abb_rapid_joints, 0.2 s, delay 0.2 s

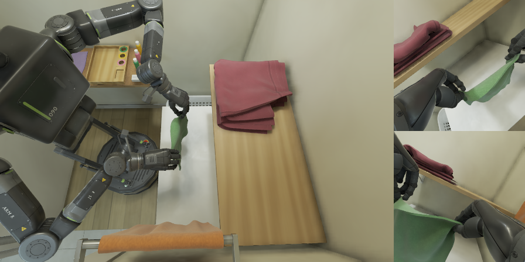R joints 46 37 -66 118 0 -50 74, 495 -15 276, 46 41 -79, 79 21 57, 0, tips 17 39 126, 23 51 126, 4 49 126, -13 47 122, -28 49 109. L joints 85 53 -91 125 48 -74 89, 447 157 280, 3 -17 -99, -99 -13 0, 0, tips 15 -45 123, 26 -58 126, 5 -46 121, -10 -43 56, -22 -42 51. Torso joints 384. Base. Camera 617 -182 987, -10 38 -92, 95 31 3
T_ROB_R: MoveAbsJ [46.3,37.4,-66.0,118.3,0.2,-49.6,73.5], vmax, fine, tool0;
T_ROB_R: g_MoveTo 0.0;
T_ROB_R: Set_thumb [16.5,38.9,125.5];
T_ROB_R: Set_index [23.2,51.2,126.0];
T_ROB_R: Set_middle [4.0,49.4,126.1];
T_ROB_R: Set_ring [-12.8,47.2,121.8];
T_ROB_R: Set_little [-27.9,49.1,109.0];
T_ROB_L: MoveAbsJ [84.9,52.7,-91.2,124.7,48.0,-73.8,89.1], vmax, fine, tool0;
T_ROB_L: g_MoveTo 0.0;
T_ROB_L: Set_thumb [15.5,-44.6,122.6];
T_ROB_L: Set_index [25.6,-57.8,125.9];
T_ROB_L: Set_middle [4.8,-46.1,121.0];
T_ROB_L: Set_ring [-10.1,-43.4,55.8];
T_ROB_L: Set_little [-21.8,-42.0,51.2];
Set_torso [384.0];
Set_base [0.0,0.0,0.0];

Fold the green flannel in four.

T_ROB_R: MoveAbsJ [46.5,37.8,-66.2,118.4,0.3,-48.9,72.9], vmax, fine, tool0;
T_ROB_R: Set_thumb [19.0,71.9,109.8];
T_ROB_R: Set_index [18.7,32.5,118.0];
T_ROB_R: Set_middle [4.9,39.5,120.6];
T_ROB_R: Set_ring [-12.8,47.1,121.8];
T_ROB_R: Set_little [-27.7,49.4,108.7];
T_ROB_L: MoveAbsJ [84.5,52.9,-91.3,124.9,47.4,-73.6,89.3], vmax, fine, tool0;
T_ROB_L: Set_thumb [18.5,-63.2,113.2];
T_ROB_L: Set_index [21.2,-42.6,119.7];
T_ROB_L: Set_middle [4.9,-43.6,119.6];
T_ROB_L: Set_ring [-10.3,-43.7,55.6];
T_ROB_L: Set_little [-21.4,-41.8,51.5];
